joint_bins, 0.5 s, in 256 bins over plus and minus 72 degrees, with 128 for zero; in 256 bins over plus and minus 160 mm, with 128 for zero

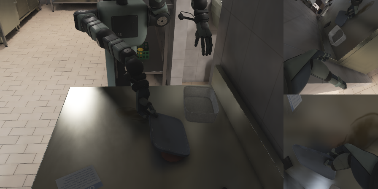R joints 95 -17 11 12 11 -35 144, 799 -3 918, 86 48 -16, 2 -35 -94, 0, tips 14 32 104, 22 43 104, 3 43 104, -10 42 102. L joints 161 -17 -42 117 -44 -14 -2, 481 290 1012, 0 0 -100, -100 0 0, 81, tips 13 10 103, 18 -89 104, 3 -89 105, -11 -90 102. Torso joints 619. Camera 1465 -193 1471, -81 18 -55, 21 98 0

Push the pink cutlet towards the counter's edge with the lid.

145 134 163 159 163 149 104 0 128 128 128 128 127 128 128 129 129 129 127 127 128 128 128 128 128 128 128 255 128 128 128 128 128 128 128 128 128 128 128 128 128
